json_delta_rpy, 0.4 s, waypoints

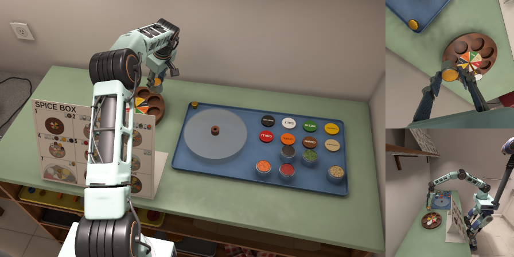R 713 135 134, 15 30 -94, -91 43 -1, 48. Base. Camera -165 -257 1043, 59 18 -79, 22 -97 -6

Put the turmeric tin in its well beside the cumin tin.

{"arm": {"position": {"x": 28.6, "y": 71.4, "z": -26.2}, "rotation": {"roll": 0.1, "pitch": -0.1, "yaw": 1.7}, "grip": 0.28}, "base": {"forward": 0.0, "left": 0.2, "turn_left": 0.0}}
